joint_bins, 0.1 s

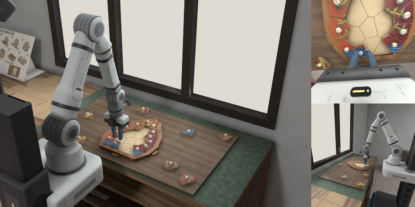R joints 0 26 139 -1 14 2, 400 2 818, 1 0 -100, -2 -100 0, 26. Torso joints 476. Base. Camera -787 -958 1849, 74 46 -49, 53 -85 0

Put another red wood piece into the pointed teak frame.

136 132 117 129 135 123 61 128 128 128 128
